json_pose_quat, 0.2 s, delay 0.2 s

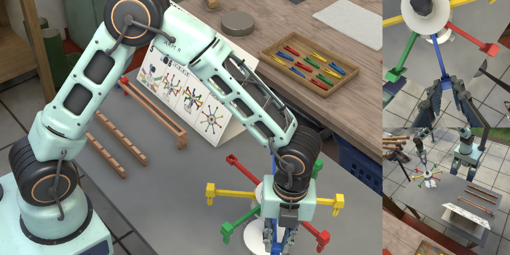R 376 -303 209, -1 0 -100, 76 -65 -1, 20. Base. Camera -121 -688 1152, 41 57 -71, 82 -58 0
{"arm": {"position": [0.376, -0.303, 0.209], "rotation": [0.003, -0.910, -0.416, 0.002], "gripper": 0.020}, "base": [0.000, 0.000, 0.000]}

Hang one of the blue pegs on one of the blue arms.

{"arm": {"position": [0.377, -0.303, 0.202], "rotation": [0.002, -0.910, -0.415, 0.001], "gripper": 0.000}}
